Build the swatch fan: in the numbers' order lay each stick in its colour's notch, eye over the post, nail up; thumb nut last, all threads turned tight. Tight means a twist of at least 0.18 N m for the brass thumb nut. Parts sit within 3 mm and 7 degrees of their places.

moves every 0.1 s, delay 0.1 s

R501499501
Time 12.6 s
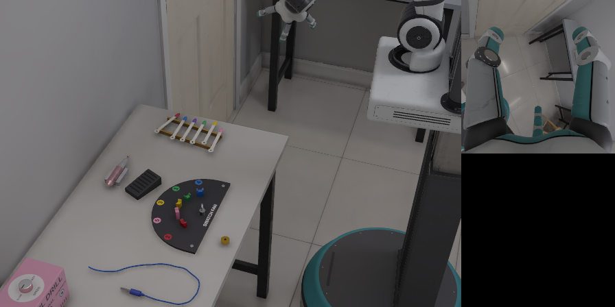C541 R548777741495562578599495511158t500410647i585472647m553573647r447573647l415472647e614661674

Ri502499499l498499499
Ri510497495l490497495
Ri519494489l481494489
R501500500i518494489l482494489
Ri516495489l484495489
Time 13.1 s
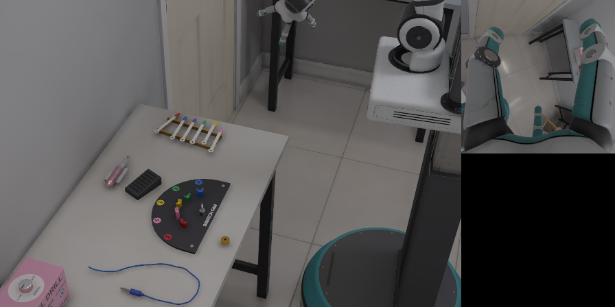C541 R548777742495562578599495510158t500410647i598468640m553573647r447573647l402468640e614661674

Ri512496491l488496491
hold
hold
R500500500500501501500
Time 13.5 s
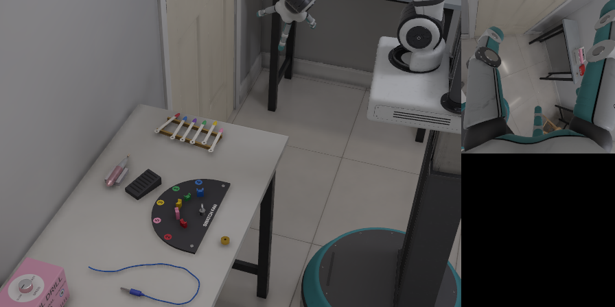C541 R548777741495562579599495510158t500410647i612463630m553573647r447573647l388463630e614661674

R495502497498507506500t500504500m498497500r502497500
R489506493495514512500t500507500m496494500r504494500
R484509489494519518500t500510500m494492500r506492500
R481510488493523521500t500510500m494492500r506492500
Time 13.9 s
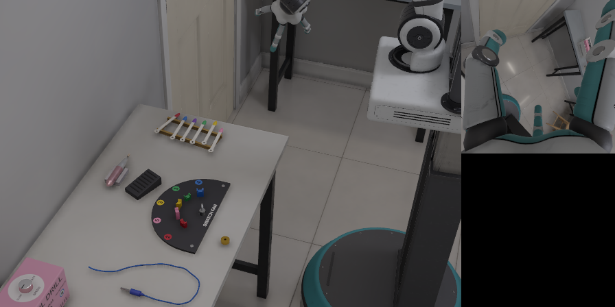C541 R544780738498565576599511492149t500417647i613463629m548567647r452567647l387463629e609662674

R481511487493525521500t500509500m494492500r506492500
R481511487493525521500t500507500m494492500r506492500
R481511487493526520500t500505500m494491500r506491500
R480511487494526520500t500505500m494491500r506491500
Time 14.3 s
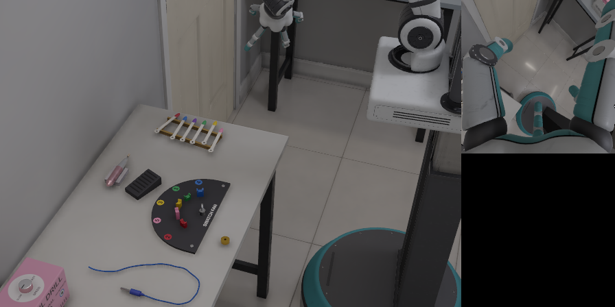C541 R536784733503572570585535460128t500427647i613463629m542558647r458558647l387463629e603664675

R480511487494526520500t500506500m494491500r506491500
R481511487494527519500t500507500m493491500r507491500
R481511487494527518500t500508500m493491500r507491500
R481511487494528518500t500508500m493491500r507491500
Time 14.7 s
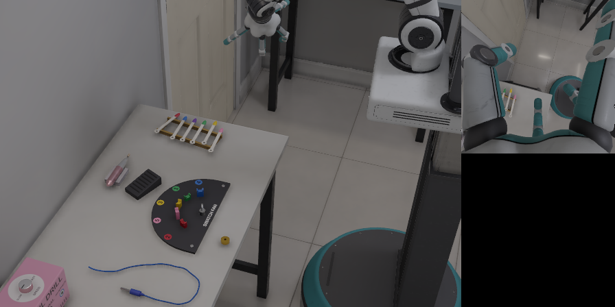C541 R526790726509580560544550426102t500436647i613463629m533546647r467546647l387463629e592669676

R481510487494528518500t500508500m493491500r507491500
R481510487494528517500t500508500m493491497r507491497
R481511487494528516500t500509500m493490493r507490493
R481511488494529516500t500510499m493490489r507490489
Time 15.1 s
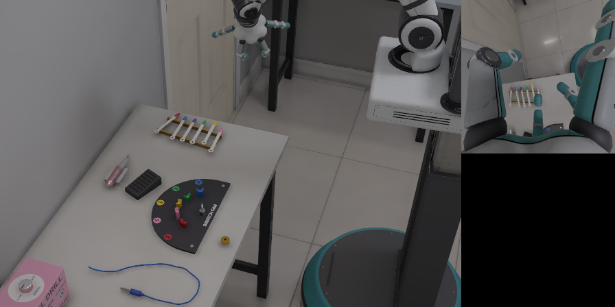C541 R518795721511586550503550413080t500445647i613463629m526536645r474536645l387463629e587671676

R480511488494530515500t500510499m494491489r506491489
R481511488494530514500t500510495m494492492r506492492
R481511487494530514500t500511491m494492496r506492496
R481511487494530513500t500511489m494492499r506492499
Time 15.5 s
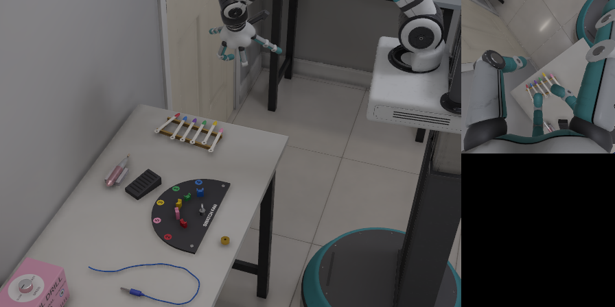C541 R508801714511593536449537422049t500460642i613463629m517523633r483523633l387463629e579677678

R481511487494530512500t500510491m494491500r506491500
R481511488493531512500t500510495m497496500r503496500
R481511488493531511500t500509498m497496500r503496500
R481511487493531510500t500507499
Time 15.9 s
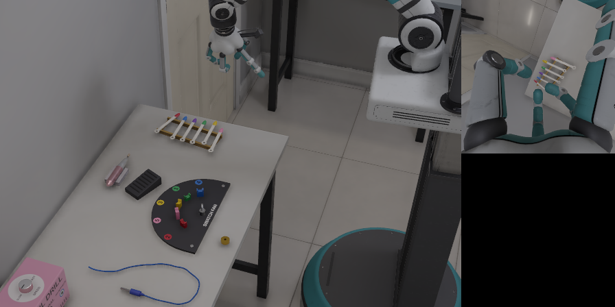C541 R500806708508597523415519451028t500473633i613463629m512516633r488516633l387463629e573682679

R481511487493531509500t500505500
R481511487492532509500t500506500
R481511487491532508500t500505500
R481511488491531507500t500501499m499499499r501499499
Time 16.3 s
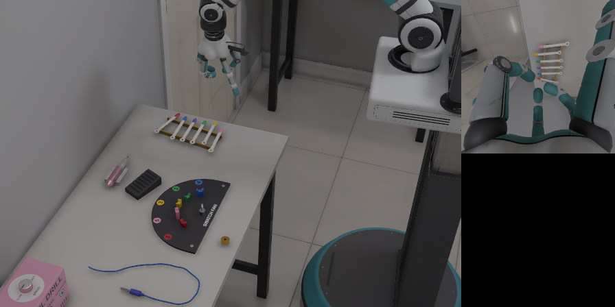C541 R491811702504599509400505495021t500481633i613463629m510514633r490514633l387463629e568687681

R484509490493526505500t500502498i499501501m498497498r502497498l501501501
R488507492494521504500t500501500i500501500m500499500r500499500l500501500
R494504495496512502500t500501499m499499499r501499499
Rt500504498i496501503m498498498r502498498l504501503
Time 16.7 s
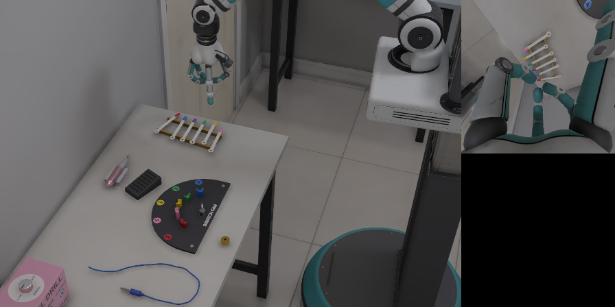C541 R485815698500600501403500525017t500482632i612464630m509513632r490513632l388464630e565690682

Rt500501501i501499499m501501501r499501501l499499499
hold
Ri502499498l498499498
hold
R502499501
R502498501
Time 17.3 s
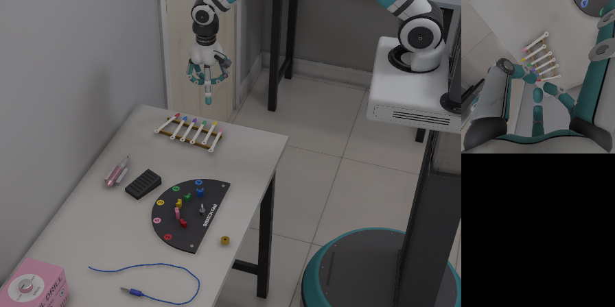C541 R485815698500600500403500525018t500483633i612464629m510514633r490513633l388464629e565691682

R502498501
hold
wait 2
B503500500
B512500500
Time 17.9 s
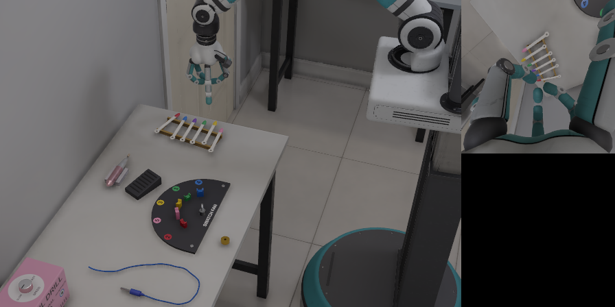C541 R485814698500600500403500525018t500483633i613463629m510514633r490513633l387463629e565691682

B521500500
B526500500
B522500500
hold
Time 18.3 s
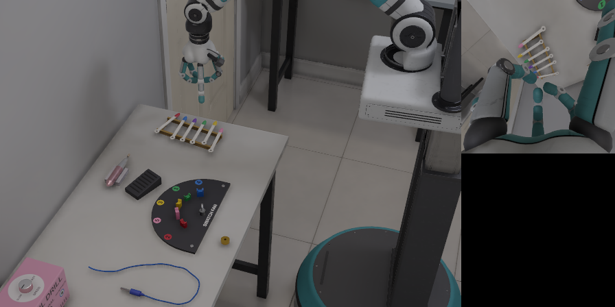C541 R476815700500600500403500525018t500483633i613463629m510514633r490513633l387463629e556691684

R505497500
hold
hold
hold
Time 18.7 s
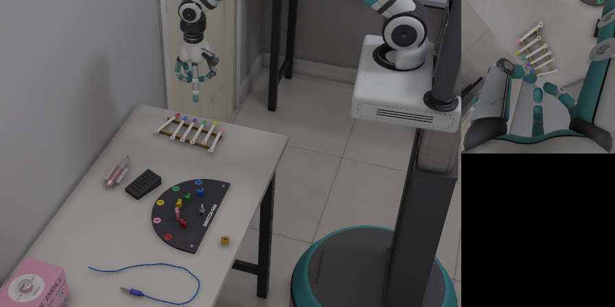C541 R476814700500600500403500525018t500483633i613463629m510514633r490514633l387463629e556690684

hold
hold
hold
hold
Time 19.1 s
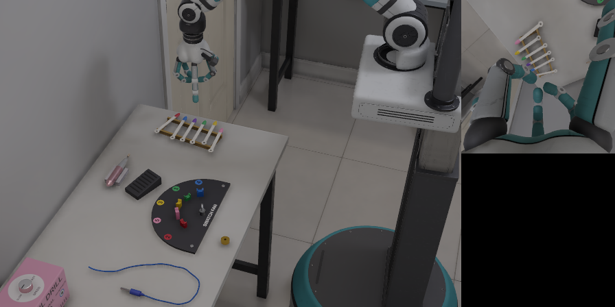C541 R475815700500600500403500525018t500483633i613463629m510514633r490514633l387463629e556691684

R501500501
R501504501e499507500
R501510501e499512500
R502516500e499518500
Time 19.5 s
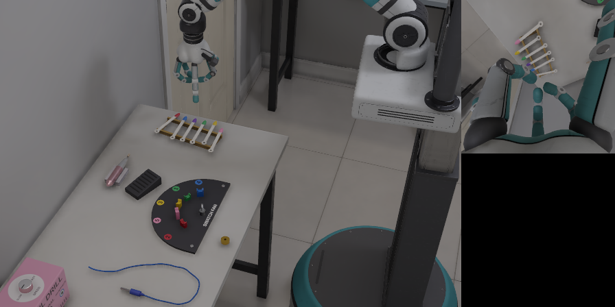C541 R475815700500600500403500525018t500483633i613463629m510514633r490514633l387463629e555691684

R501520500e499522500
R501525501e498525500
R501525501e497525501
R502523501e498523500
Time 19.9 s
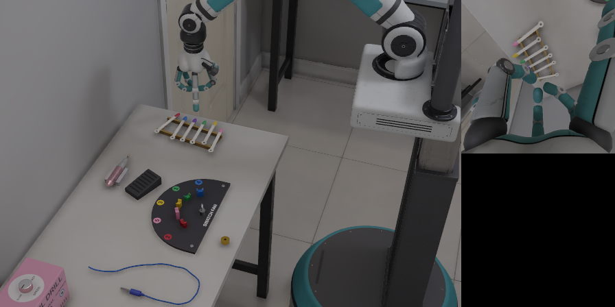C541 R475826700500600500403500525018t500483633i613463629m510514633r490514633l387463629e555703684

R502520501e499522500
R501519501e499522500
R501520500e499522500
R501519500e499522500
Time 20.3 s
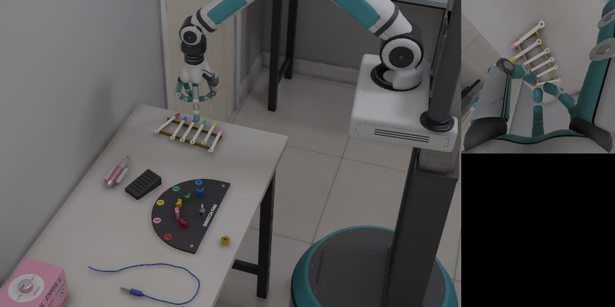C541 R475835700500600500403500525018t500483633i613463629m510514633r490514633l387463629e555712684

R501520501e500522500
R501520501e500522500
R502521501e499522500
R501520500e499521500
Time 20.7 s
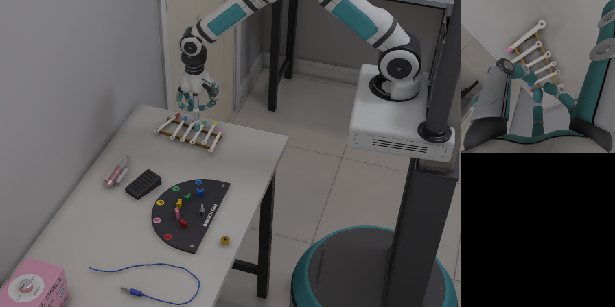C541 R475844700500600500403500525018t500483633i613463629m510514633r490514633l387463629e555721684

R501518501e500520500
R501518501e500521500
R501519501e500522500
R501521500e499523500
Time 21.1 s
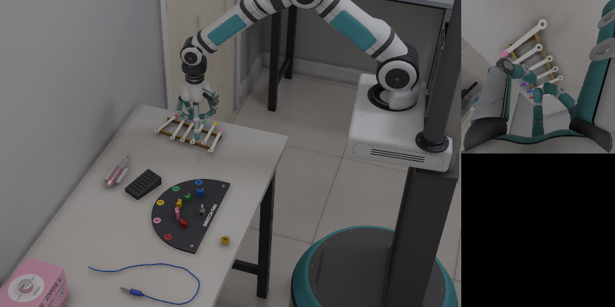C541 R475853700500600500403500525018t500483633i613463629m510514633r490514633l387463629e555729684

R501520500e499522500
R501518500e500520500
R501513501e502518500
R502508501e502513500
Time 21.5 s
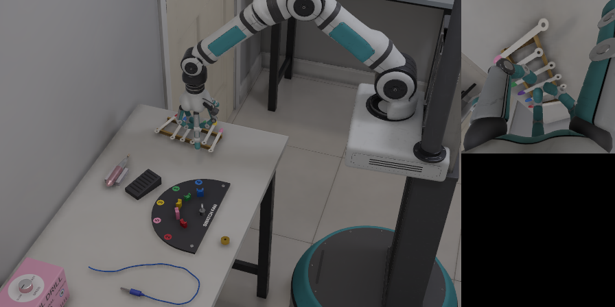C541 R475861700500600500403500525018t500483633i613463629m510514633r490514633l387463629e555738684

hold
hold
hold
hold
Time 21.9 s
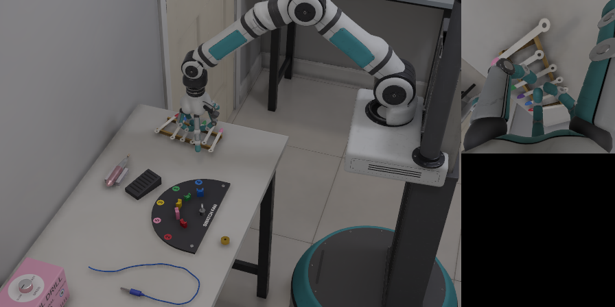C541 R475863700500600500403500525018t500483633i613463629m510514633r490514633l387463629e556739684

hold
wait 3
R498505501
R496511501
R496515500
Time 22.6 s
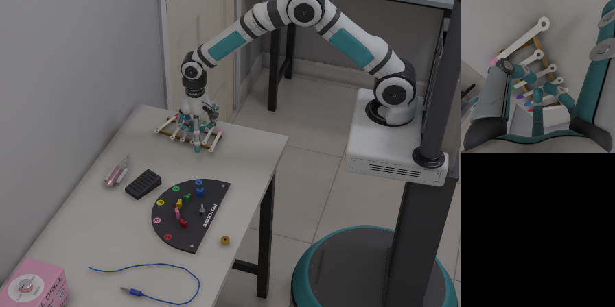C541 R475864701500600500403500525018t500483633i613463629m510514633r490514633l387463629e555740684

R498513500
R501511500
R501509501
R501505501
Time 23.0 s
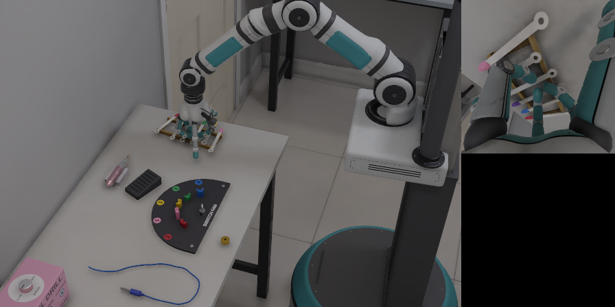C541 R474870700500600500403500525018t500483633i613463629m510514633r490514633l387463629e552743685

hold
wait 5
Rt500504500m497497500r503497500
Rt500505500m497496500r504496500
Rt500505500m496496500r504496500
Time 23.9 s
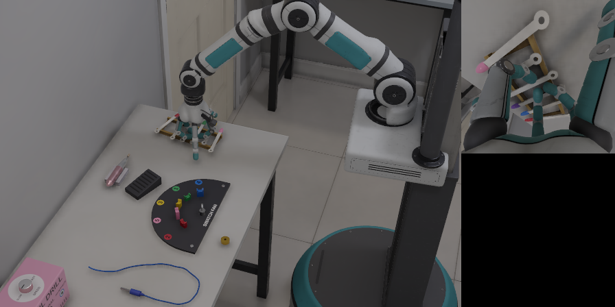C541 R474871700500600500403500525017t500484633i613463629m510513633r490513633l387463629e552744685

Rt500505500m497495500r503495500
Rt500505500m497495499r503495499
Rt500501499m499498498r501498498
Rt500503496i497501503m498497496r502497496l503501503
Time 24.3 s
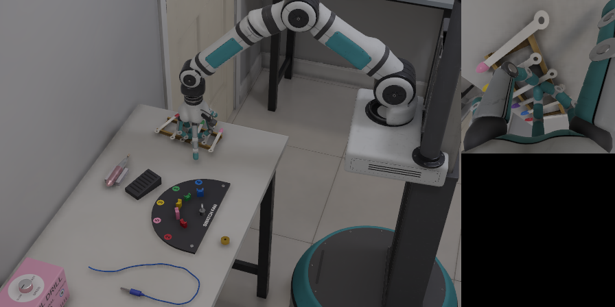C541 R474871700500600500403500525008t500488634i613463629m507510635r493510635l387463629e552744685

Ri495502505l505502505
Ri494502505l506502505
Ri494502505l506502505
R501496500i494502505l506502505
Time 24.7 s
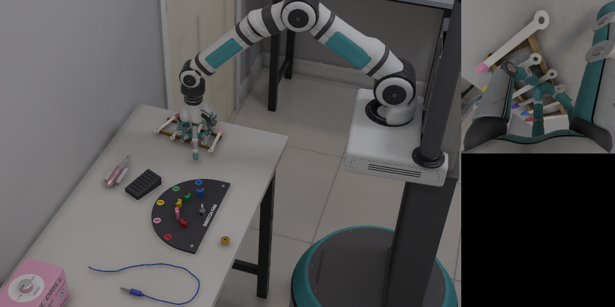C541 R474871701500600500403500525008t500488633i609465633m507510634r493510633l391465633e552744685

R501490500i494502505l506502505
R501482499500499501500
R502475496500498502500
R503470487501496505500i499500500l501500500
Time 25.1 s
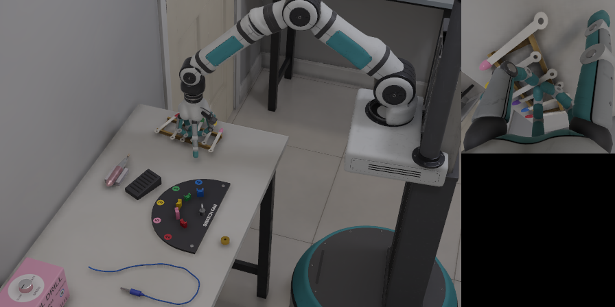C541 R474866700499600500403499524008t500488633i601467639m507510633r493510633l399467639e555740684

R503468475502492509500
R503470466502488513500
R504476464502487514500i497501501l503501501
R505482464502487514500
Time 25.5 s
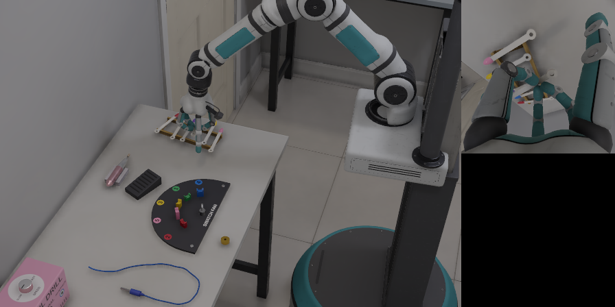C541 R474855691487599502402487514008t500488633i600467639m507510633r493510633l400467639e563731679

R504486463502487514500
R504488460502487513500
R504489457502485512500
R504490452502483508500
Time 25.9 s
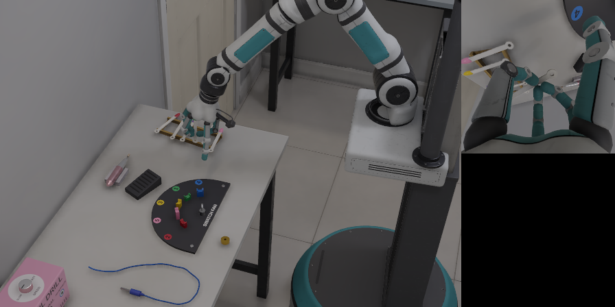C541 R475848672465594501407465492008t500488633i597468640m507510633r493510633l403468640e574721670

R504492448502482503500
R503495448503482498500
R502497451503483493500
R502500455504485489500
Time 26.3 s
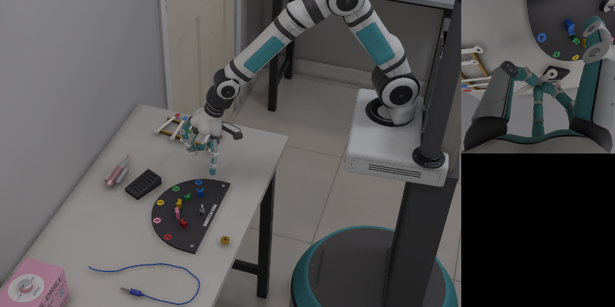C541 R476845650464593495413464466008t500488633i597468640m507510633r493510633l403468640e575721663

R502503459504486487500
R501505462504487486500
R501507465504487486500
R501513466504488487500
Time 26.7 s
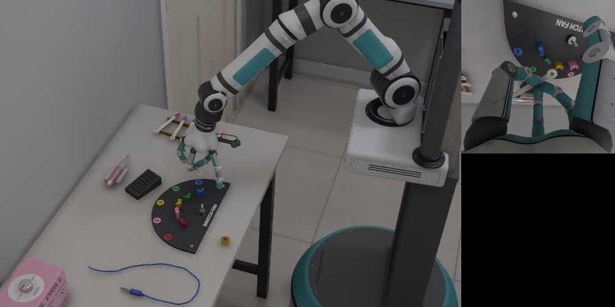C541 R476847634481598496416481449008t500488633i597468640m507510633r493510633l403468640e569726657

R502520467504489488500
R502523474503491491500
R501521486501494495500
R501514496
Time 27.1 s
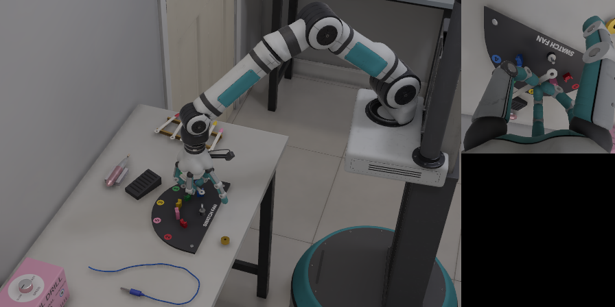C541 R477855621499600500423499436008t500488633i597468640m507510633r493510633l403468640e559737649

hold
hold
R501499501
hold
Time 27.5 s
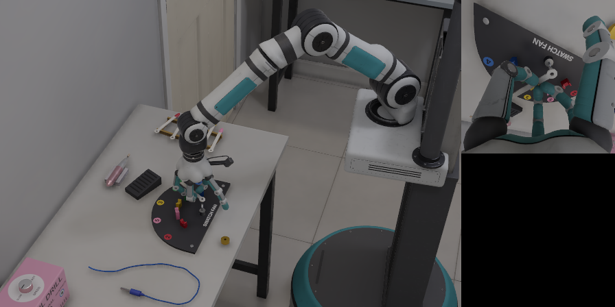C541 R477859619500600500425500434008t500488633i597468640m507510633r493510633l403468640e557740648

hold
hold
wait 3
R502502500500502500500
R502505500500503500500
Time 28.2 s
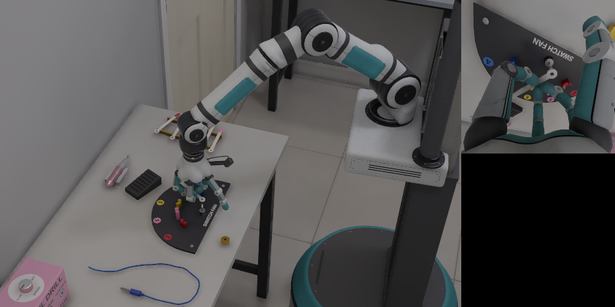C541 R477859619500600500424500435008t500488633i597468640m507510633r493510633l403468640e557740648

R502506501501503500500
R501505501501503500500
R501504501500502500500
R501504501
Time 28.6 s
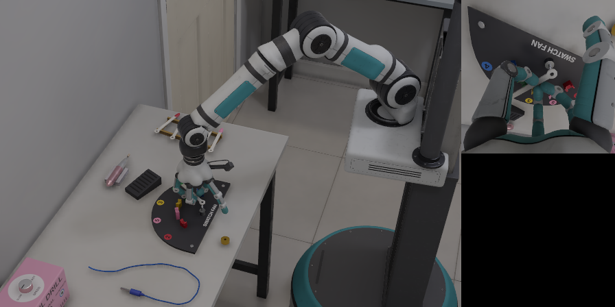C541 R477862619500600501422501438008t500488633i597468640m507510633r493510633l403468640e556741647

R501504501
R501503500
R501501500
hold
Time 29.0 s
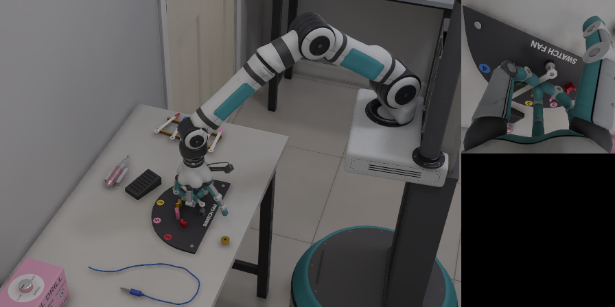C541 R477864619500600500422500438008t500488633i597468640m507510633r493510633l403468640e556742647

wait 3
R501502501
R501506501
R501508501
R501507501
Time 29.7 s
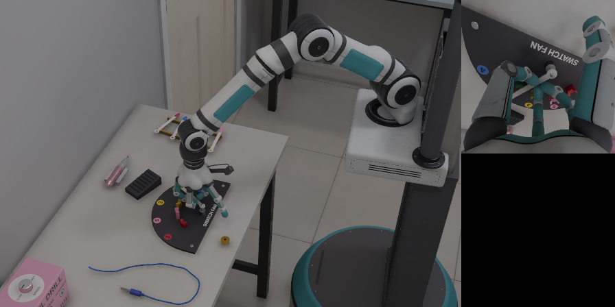C541 R477866619500600500422500438008t500488633i597468640m507510633r493510633l403468640e555743647

R501507501
R502506501
R501503500
R501500500
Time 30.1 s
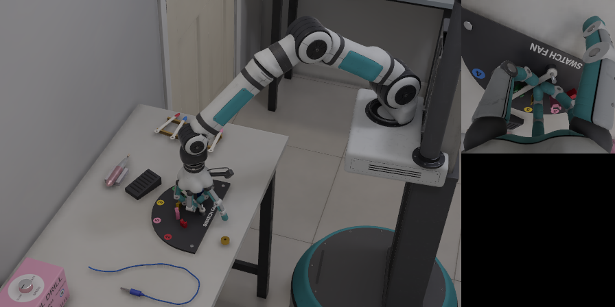C541 R477869620500600500422500438008t500488633i597468640m507510633r493510633l403468640e554745647

hold
hold
Rt500502499m499498499r500498499
Rt500499500m500499500r500499500
Rm500501500r500501500
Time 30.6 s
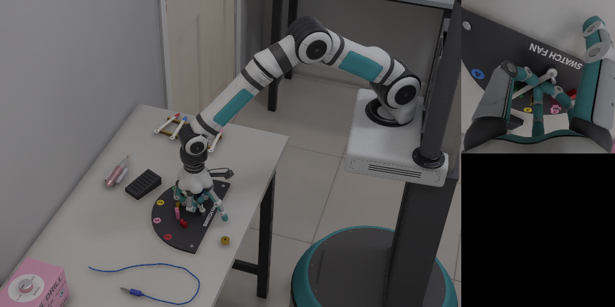C541 R477869619500600500422500438008t500488633i597468640m507510633r493510633l403468640e554745647

Rt500499500m501501500r500501500
R501499501t500498500i504499498m502503500r498503500l496499498
R501498501t500496500i508497495m503504499r497504499l492497495
R501492501i509497494m502503499l491497494
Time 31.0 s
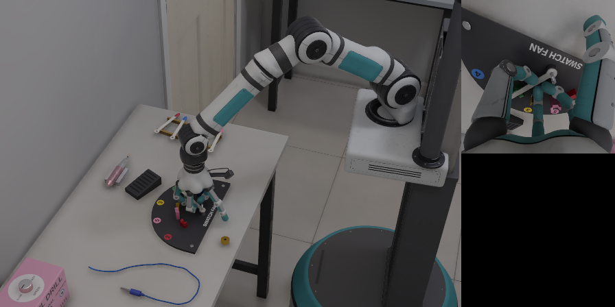C541 R477869620500600500422500438014t500485633i601467638m509512633r491512633l399467638e554745647

R501485501i509497493l491497493
R501479501i508498494l492498494
R501476504500502501500i506498495l494498495
R497471515499506504500
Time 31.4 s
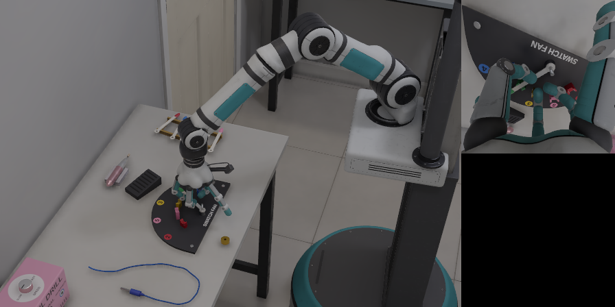C541 R477862620499600500421500439018t500483633i611464631m510514633r490514633l389464631e557741648

R494468526497510507500
R491472534496512510500i501500499l499500499
R491479537496514512500
R491485538496514512500
